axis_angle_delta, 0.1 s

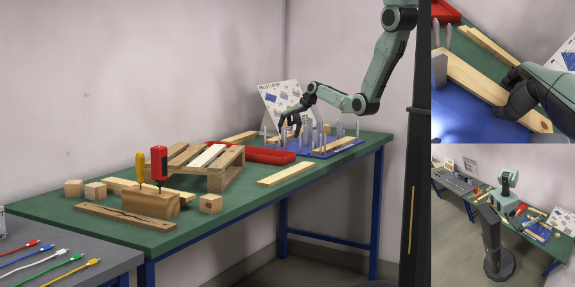R 698 -16 900, 0 2 -100, 95 30 1, 49, tips 20 22 149, 31 90 150, 8 90 150, -14 52 68. Base. Camera -1452 2140 1496, 77 -60 -21, -62 -79 0

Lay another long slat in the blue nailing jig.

position: 0.0 0.0 -1.7; rotation: -0.15 -0.98 -0.15 0.3; gripper: 3.4; thumb: 0.2 2.8 -0.6; index: -0.1 -1.6 -0.3; middle: 0.0 -1.3 -0.3; ring: 0.0 0.0 0.0
